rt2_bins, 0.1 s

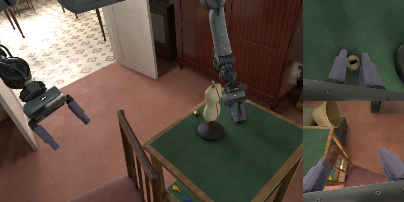R 531 -304 390, 67 30 -68, 41 -91 0, 94. L 511 381 23, 70 -22 -68, -31 -95 0, 27. Base. Camera 1032 -280 820, -71 31 -63, 49 86 -12

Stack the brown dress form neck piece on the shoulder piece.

0 128 128 128 128 128 128 0 128 128 135 128 128 128 216 128 128 128
